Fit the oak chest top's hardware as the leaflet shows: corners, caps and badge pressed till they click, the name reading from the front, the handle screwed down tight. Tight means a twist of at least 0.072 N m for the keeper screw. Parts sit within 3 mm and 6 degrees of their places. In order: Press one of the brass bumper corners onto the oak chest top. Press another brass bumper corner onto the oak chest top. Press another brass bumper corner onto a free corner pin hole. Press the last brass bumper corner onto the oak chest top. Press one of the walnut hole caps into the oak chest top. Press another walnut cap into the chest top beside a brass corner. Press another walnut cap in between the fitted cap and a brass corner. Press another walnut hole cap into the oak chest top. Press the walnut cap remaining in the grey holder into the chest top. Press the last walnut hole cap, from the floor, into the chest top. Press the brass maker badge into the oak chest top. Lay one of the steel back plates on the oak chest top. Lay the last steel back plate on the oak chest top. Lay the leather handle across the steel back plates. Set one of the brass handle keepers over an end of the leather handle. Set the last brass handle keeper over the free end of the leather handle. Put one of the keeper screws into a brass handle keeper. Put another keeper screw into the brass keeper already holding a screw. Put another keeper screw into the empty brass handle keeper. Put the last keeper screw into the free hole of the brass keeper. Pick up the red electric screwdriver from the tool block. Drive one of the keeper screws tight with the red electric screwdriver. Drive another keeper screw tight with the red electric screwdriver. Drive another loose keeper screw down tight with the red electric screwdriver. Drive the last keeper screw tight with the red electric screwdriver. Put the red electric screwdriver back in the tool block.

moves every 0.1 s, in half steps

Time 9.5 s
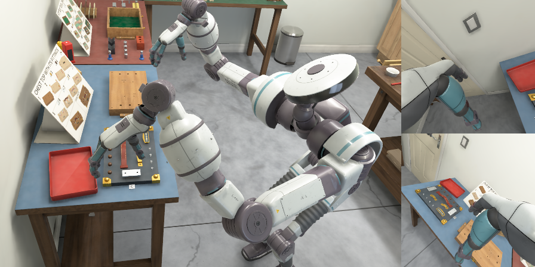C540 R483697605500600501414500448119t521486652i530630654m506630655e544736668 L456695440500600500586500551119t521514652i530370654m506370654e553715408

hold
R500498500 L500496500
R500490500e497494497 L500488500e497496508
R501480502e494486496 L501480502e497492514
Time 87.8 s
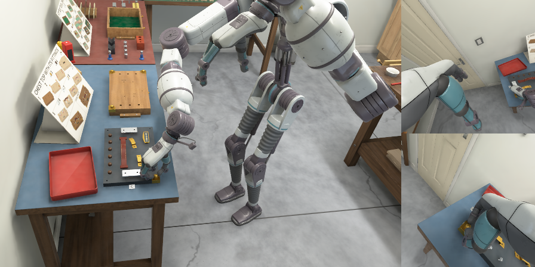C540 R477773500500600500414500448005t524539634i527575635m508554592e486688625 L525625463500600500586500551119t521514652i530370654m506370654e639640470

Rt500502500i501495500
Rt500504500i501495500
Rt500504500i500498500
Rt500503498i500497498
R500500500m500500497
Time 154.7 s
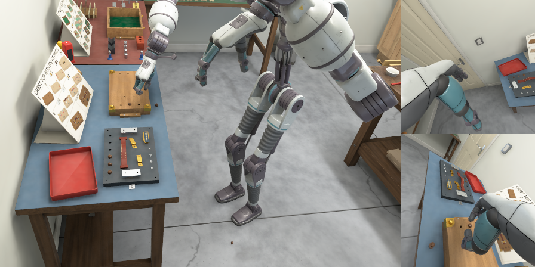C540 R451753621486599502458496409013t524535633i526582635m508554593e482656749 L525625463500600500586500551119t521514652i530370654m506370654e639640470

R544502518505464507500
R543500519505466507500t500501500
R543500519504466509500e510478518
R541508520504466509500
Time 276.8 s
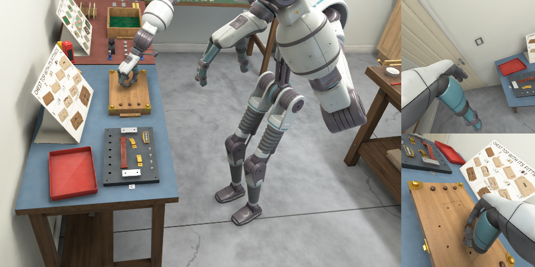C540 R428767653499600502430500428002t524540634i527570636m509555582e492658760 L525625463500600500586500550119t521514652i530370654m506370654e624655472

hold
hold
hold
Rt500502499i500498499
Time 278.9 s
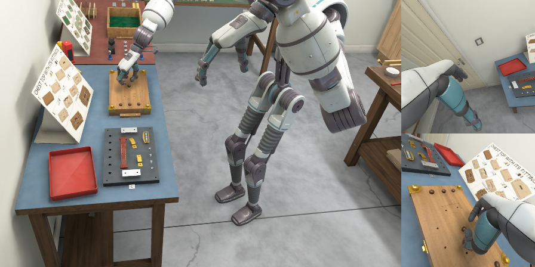C540 R428761653498600502430500428012t524535633i526581635m509554593e493656762 L525625463500600500586500550119t521514652i530370654m506370654e624655472

R500450500
R500460500
R500476500
R500490500
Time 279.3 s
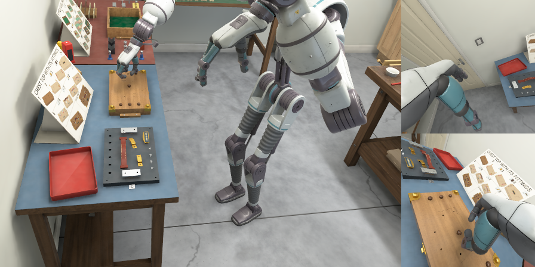C540 R428752653498600502430500428012t524535633i526581635m509554593e495653764 L525625463500600500586500550119t521514652i530370654m506370654e624655472

hold
hold
R500500500505500502500
R502500499509498507500e493496494
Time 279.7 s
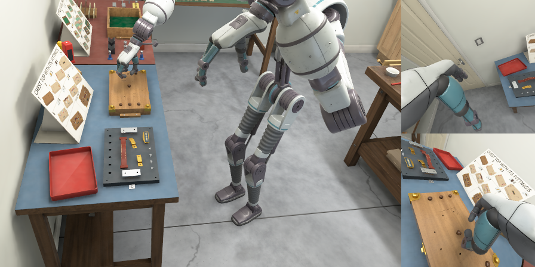C540 R428752653498600502430500428012t524535633i526581635m509554593e494653764 L525625463500600500586500550119t521514652i530370654m506370654e624655472

R503502497514498514500
R505502496517498521500
R505502496522500526500
R505502496524500527500
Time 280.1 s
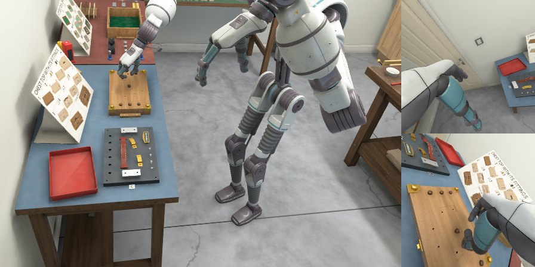C540 R428752653485598515431500428012t524535633i526581635m509554593e493654762 L525625463500600500586500550119t521514652i530370654m506370654e624655472

R505502496527498528500
R505504496527498528500
R507506495526498526500
R505506496526498526500
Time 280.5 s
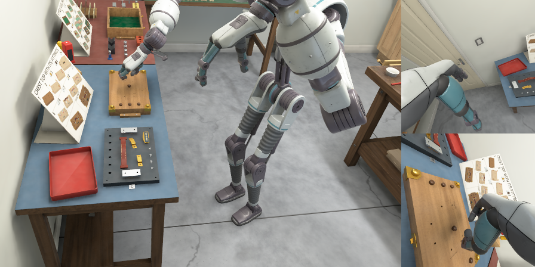C540 R428753653466589532432500427012t524535633i526581635m509554593e490658758 L525625463500600500586500550119t521514652i530370654m506370654e624655472

R505504496525498529500
R506506498525500529500e479524465
R506508498527500528500
R503508497526498526500
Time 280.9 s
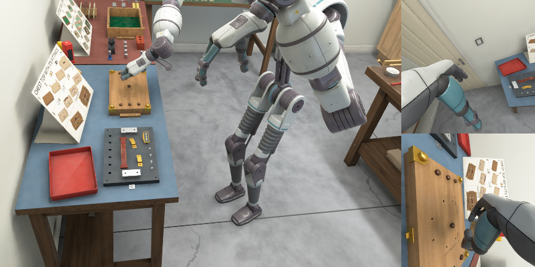C540 R428753653449573546433500426012t524535633i526581635m509554593e486663751 L525625463500600500586500550119t521514652i530370654m506370654e624655472

R506522498522498521500
R503532497515500515500
R502536499510500509500
R501532502
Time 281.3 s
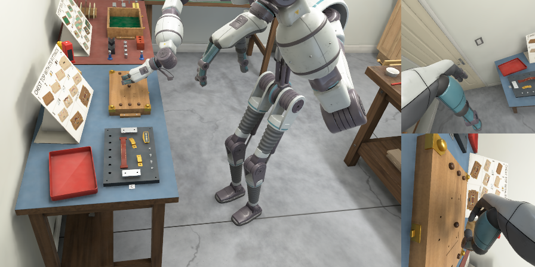C540 R428758653441561553433501426012t524535633i526581635m509554593e483670745 L525625463500600500586500550119t521514652i530370654m506370654e624655472

R500518500
hold
hold
hold
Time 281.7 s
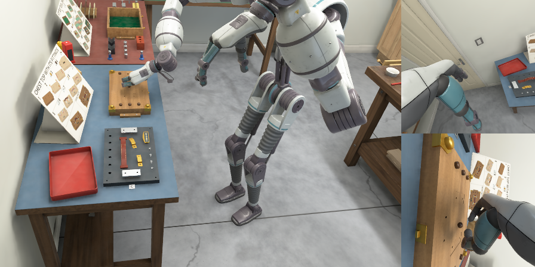C540 R428760653441560554433501426012t524535633i526581635m509554593e483671744 L525625463500600500586500550119t521514652i530370654m506370654e624655472

R500514500498500501500
R500524500
R500526500
R498518501
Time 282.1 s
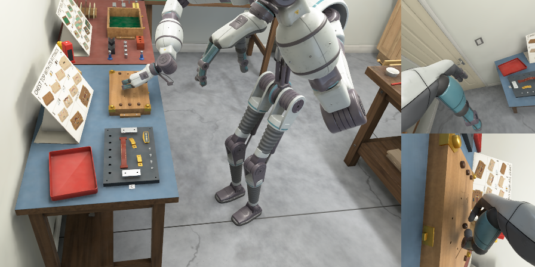C540 R428764653441561553433500426012t524535633i526581635m509554593e484673743 L525625463500600500586500550119t521514652i530370654m506370654e624655472

R500514500
R500512500
hold
hold
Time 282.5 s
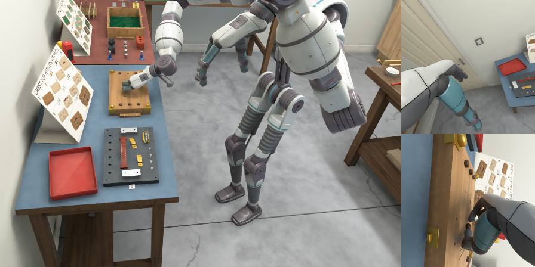C540 R428766653441560553433500426012t524535633i526581635m509554593e484674743 L525625463500600500586500550119t521514652i530370654m506370654e624655472

Rt500502500i500499500
Rt500505500i500495500
hold
Ri500495500
Ri500495500
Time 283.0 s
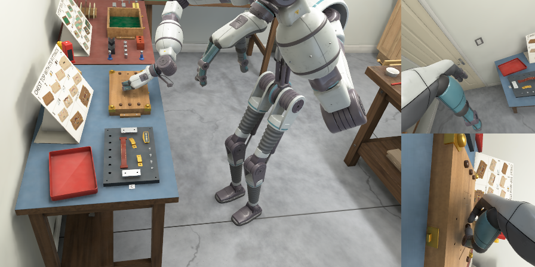C540 R428766653441561553433500425005t524540634i526576635m509554593e484674743 L525625463500600500586500550119t521514652i530370654m506370654e624655472

Rt500501499i501495500
Rt500503500i501495500
Rt500504500i501495500
Rt500504500i500495500
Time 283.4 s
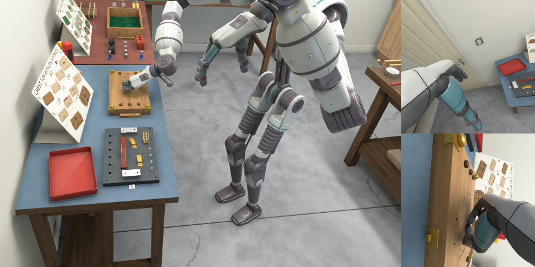C540 R428766653441561553433500425001t524541634i527571636m509554593e484674743 L525625463500600500586500550119t521514652i530370654m506370654e624655472

Rt500500499i500499499
Rt501503498i501497498m500500497
Ri501497497m500499496
Rt501505498i501496498
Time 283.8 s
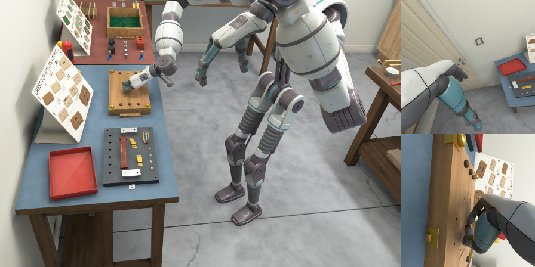C540 R428766653441561553433500425001t524541633i527571636m509554590e484674743 L525625463500600500586500550119t521514652i530370654m506370654e624655472

R500494500m500500496
R500488500m500500496e496488502
R500486500m500500496
R500488500m500500496
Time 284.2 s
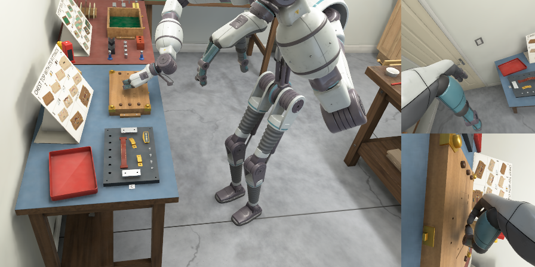C540 R428764653441561553433500425001t524541633i528571636m509554585e483673743 L525625463500600500586500550119t521514652i530370654m506370654e624655472

hold
R500496500m500501497
hold
hold
R500484500
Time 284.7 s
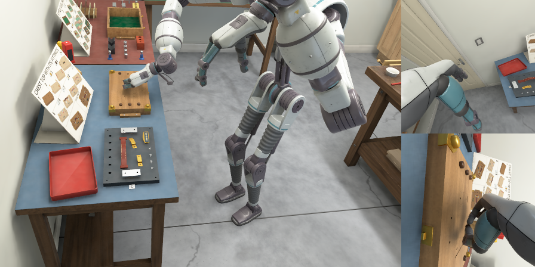C540 R428763653441561553433500426001t524541633i528571636m509555582e483672743 L525625463500600500586500550119t521514652i530370654m506370654e624655472

R499468503
R497454514496500495500
R494454526492500490500
R492466527482500484500
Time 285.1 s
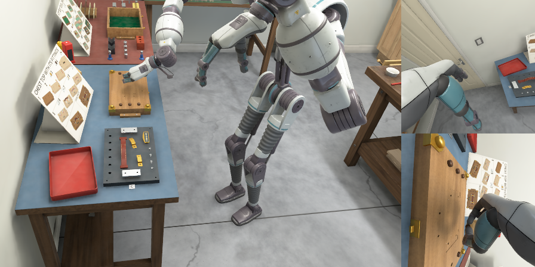C540 R428756655442563552433500425001t524541633i528571636m509555582e485667749 L525625463500600500586500550119t521514652i530370654m506370654e624655472

R494482522477500475500
R493490520475500471500
R491492521475500471500
R490496524473502472500
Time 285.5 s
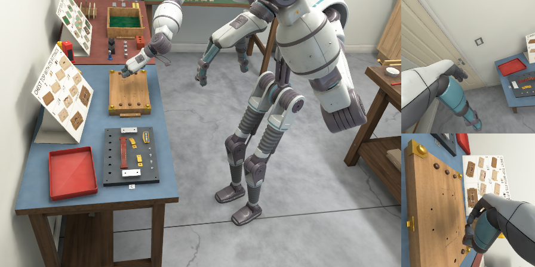C540 R427753660456581539433500426001t524541633i528571636m509555582e491659759 L525625463500600500586500550119t521514652i530370654m506370654e624655472

R492496527473502472500
R492496532473500472500
R490496532473500472500
R490498532472500470500
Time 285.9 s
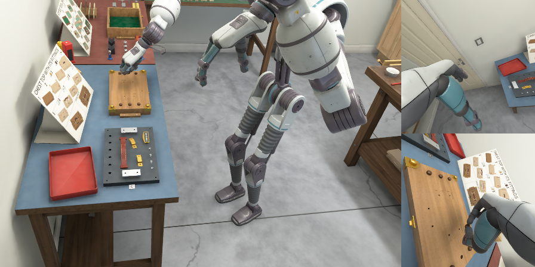C540 R426753665474594523432500426001t524542633i528571636m509555582e497652767 L525625463500600500586500550119t521514652i530370654m506370654e624655472

R490498532472500470500
R488498533473502472500
R489500531475502471500
R490500528476500473500
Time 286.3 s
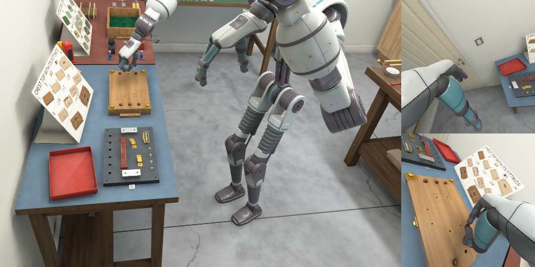C540 R425753671494600505432500427001t524541633i528571636m509555582e502648772 L525625463500600500586500550119t521514652i530370654m506370654e624655472

R490500528477500475500
R490500528477502477500
R491502525479502476500
R493502525479502476500
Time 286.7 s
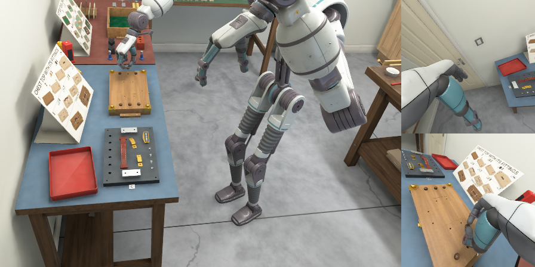C540 R424753676511599489431500427001t524541633i528571636m509555582e503647773 L525625463500600500586500550119t521514652i530370654m506370654e624655472

R493502525477500475500
R492502527476500473500
R492504527474500474500
R491504525473502472500
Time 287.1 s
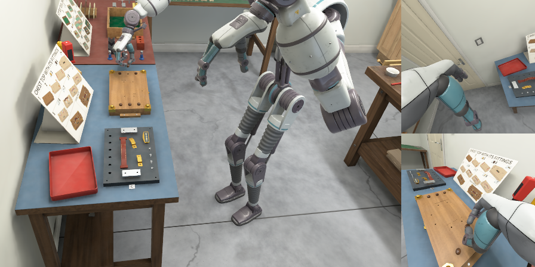C540 R423753681529592473431500428001t524541633i528571636m509555582e503649772 L525625463500600500586500550119t521514652i530370654m506370654e624655472

R492506523473502472500
R493514520474500474500
R496540517484500483500
R497562514494500492500
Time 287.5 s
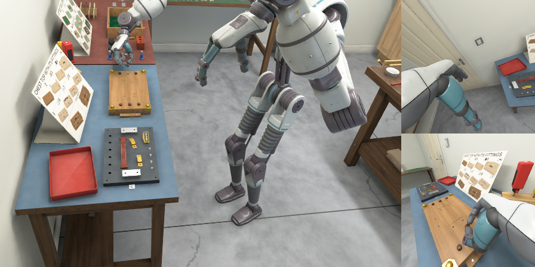C540 R422756685543580458431500428001t524541633i528571636m509555582e499655768 L525625463500600500586500550119t521514652i530370654m506370654e624655472

R499558509
R499540503
R500520500
R502508499t501503499e504510500
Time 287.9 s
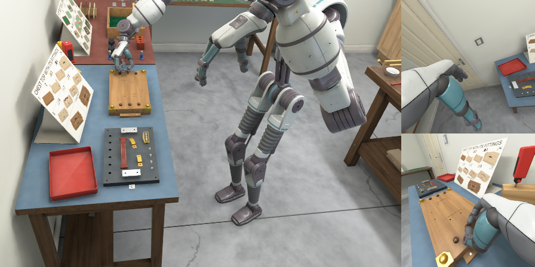C540 R422765686544579458431500428001t524541633i528571636m509555582e497660765 L525625463500600500586500550119t521514652i530370654m506370654e624655472

Rt501502499i500497498m500500501
Rm500500502
Ri500497499m500500503
Rt500503499
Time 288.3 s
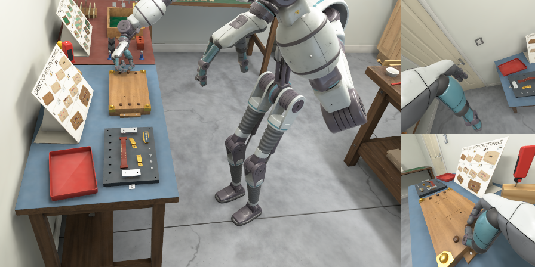C540 R422765686544580458431500428001t525541634i527570635m509555583e498661766 L525625463500600500586500550119t521514652i530370654m506370654e624655472

R500500500500500504500
R500500500502500510500
R501500502504502514500e515496515
R501500502504502516500
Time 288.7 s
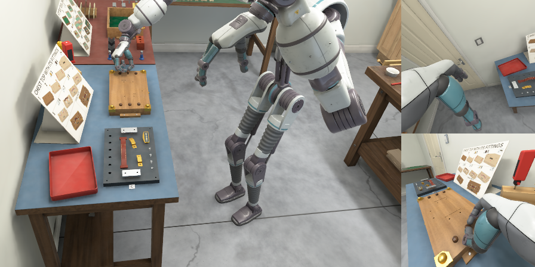C540 R421765686539583459431497428001t524541634i527570636m509555584e500660767 L525625463500600500586500550119t521514652i530370654m506370654e624655472

R503502501503500512500
R499502498501500508500
R500508500
R500508500
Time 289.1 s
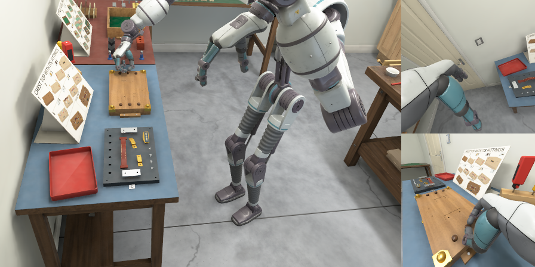C540 R421766687533586460431494428001t524541634i527570636m509555584e501660769 L525625463500600500586500550119t521514652i530370654m506370654e624655472

R500506500
hold
hold
hold
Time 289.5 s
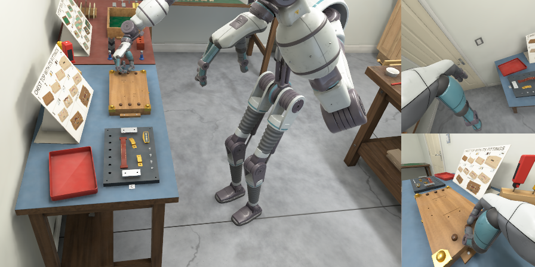C540 R421767686533585460431494428001t524541634i527570636m509555584e501660768 L525625463500600500586500550119t521514652i530370654m506370654e624655472

Rt500501499i500498499
Rt501500500i500499500
Rt500499500i500501500
hold
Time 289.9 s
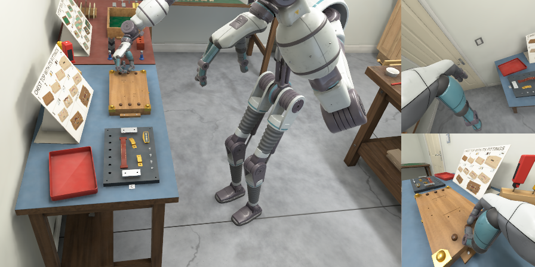C540 R421767687533585460431494428001t525541634i527571636m509555584e501660768 L525625463500600500586500550119t521514652i530370654m506370654e624655472

Rt500498500i500502500
Rt500498500i500503500m500500501
Rt500495500i499507500m500500504
Rt500493500i499509499m500500506
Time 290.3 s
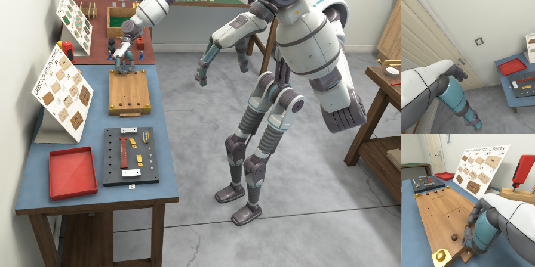C540 R421767687533585460431494428007t524537633i527576636m509554587e501660769 L525625463500600500586500550119t521514652i530370654m506370654e624655472

Rt500495500m500500506
Rt500499500m500500504
hold
Rm500500501
Rm500500501
hold
R500494500
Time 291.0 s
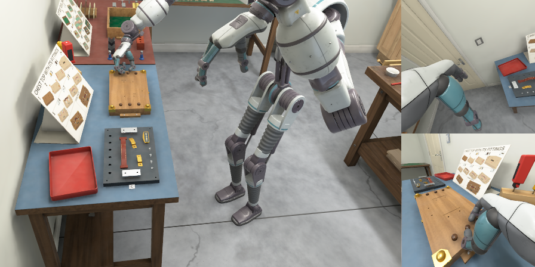C540 R421767687533585460431494428012t524535633i526581635m509554593e501660768 L525625463500600500586500550119t521514652i530370654m506370654e624655472

R500486500
R498478501
R500472500
R500462500
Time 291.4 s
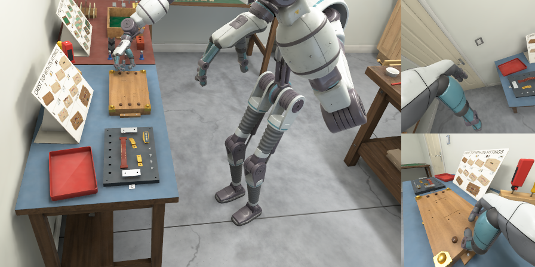C540 R421763687533586460431494428012t524535633i526581635m509554593e502658770 L525625463500600500586500550119t521514652i530370654m506370654e624655472

R500450500
R500448500
R500460500
R501476502
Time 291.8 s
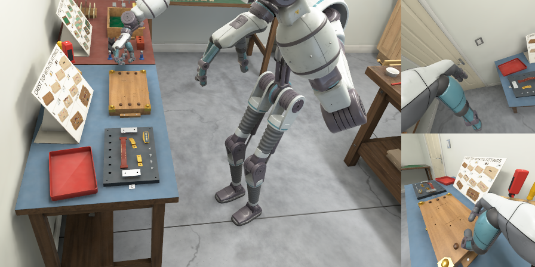C540 R421753687533586460430494428012t524535633i526581635m509554593e504653773 L525625463500600500586500550119t521514652i530370654m506370654e624655472

hold
hold
hold
R499504498503500503500t500503500i500497500
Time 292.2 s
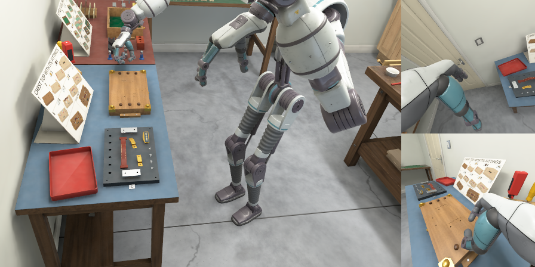C540 R421752687533585460431494428012t524535633i526581635m509554593e504652773 L525625463500600500586500550119t521514652i530370654m506370654e624655472

R501506497509502505500t500505500i501495501
R504512498515504511500
R504516498521504515500i501495500
R504518498526506520500i500494500
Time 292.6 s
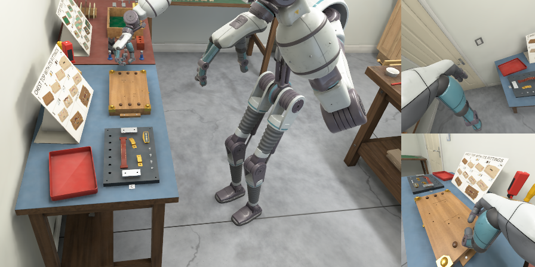C540 R422755687527591469429496429005t524540634i527576636m509554593e505650774 L525625463500600500586500550119t521514652i530370654m506370654e624655472

R503520497526506522500t500502500i500494500
R505520496526506520500t499503500i500495500
R505516496522506517500t500504500i501494500
R503516497522506517500t500504500i501494500
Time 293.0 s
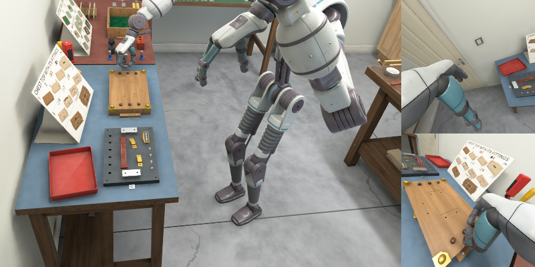C540 R422759687513598485427499432000t524542634i527569636m509554593e506648775 L525625463500600500586500550119t521514652i530370654m506370654e624655472

R503516497520504516500t500505500
R503516497520504516500t500505500
R502512499516504513500t500505500
R500508500510502509500t500505499
